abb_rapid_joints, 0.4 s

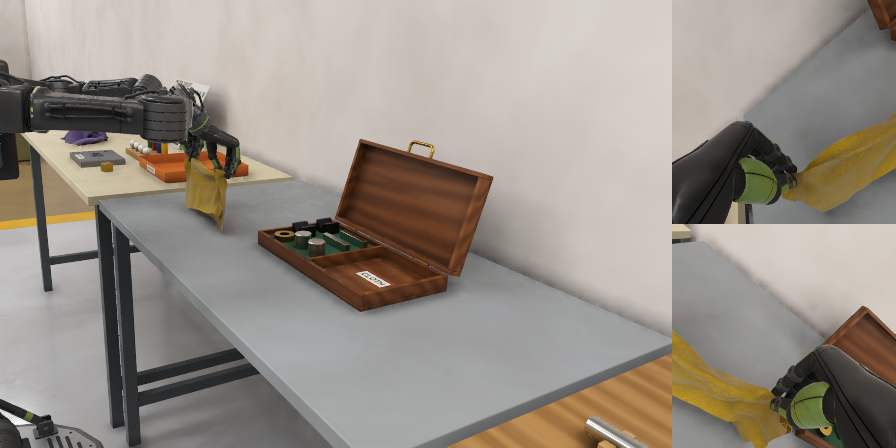R joints 86 25 -88 93 48 -77 74, 584 -61 155, 6 -1 -100, 100 -3 6, 0, tips 17 42 125, 22 55 127, 4 51 124, -13 47 121, -27 49 109. L joints 76 42 -74 98 49 -73 55, 588 174 155, 6 -1 -100, -100 3 -6, 0, tips 16 -41 125, 22 -53 127, 5 -50 126, -13 -47 122, -28 -49 109. Torso joints 453. Base. Camera -63 -1556 522, 53 79 -29, 84 -55 4
T_ROB_R: MoveAbsJ [86.5,25.3,-88.3,93.3,47.8,-77.2,74.0], vmax, fine, tool0;
T_ROB_R: g_MoveTo 0.0;
T_ROB_R: Set_thumb [17.1,41.7,124.5];
T_ROB_R: Set_index [22.0,54.7,126.6];
T_ROB_R: Set_middle [3.7,51.0,124.3];
T_ROB_R: Set_ring [-12.8,47.1,121.2];
T_ROB_R: Set_little [-27.2,49.3,109.4];
T_ROB_L: MoveAbsJ [76.3,41.8,-73.9,98.0,48.6,-73.1,54.8], vmax, fine, tool0;
T_ROB_L: g_MoveTo 0.0;
T_ROB_L: Set_thumb [15.7,-41.3,124.7];
T_ROB_L: Set_index [21.9,-53.4,126.6];
T_ROB_L: Set_middle [5.0,-49.6,125.9];
T_ROB_L: Set_ring [-12.6,-46.7,122.0];
T_ROB_L: Set_little [-28.0,-48.6,109.5];
Set_torso [453.4];
Set_base [0.0,0.0,0.0];

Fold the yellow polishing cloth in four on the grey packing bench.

T_ROB_R: MoveAbsJ [81.3,29.0,-92.5,108.6,33.9,-81.5,87.0], vmax, fine, tool0;
T_ROB_R: Set_thumb [21.5,83.8,98.5];
T_ROB_R: Set_index [18.9,27.4,113.2];
T_ROB_R: Set_middle [4.8,41.2,118.6];
T_ROB_R: Set_ring [-12.8,47.0,121.1];
T_ROB_R: Set_little [-27.1,49.2,109.4];
T_ROB_L: MoveAbsJ [68.5,49.2,-76.2,114.0,34.6,-71.6,66.8], vmax, fine, tool0;
T_ROB_L: g_MoveTo 0.4;
T_ROB_L: Set_thumb [21.0,-84.0,98.8];
T_ROB_L: Set_index [18.2,-25.1,112.1];
T_ROB_L: Set_middle [5.6,-36.5,117.9];
T_ROB_L: Set_ring [-12.6,-47.5,122.0];
Set_base [0.0,0.1,0.0];
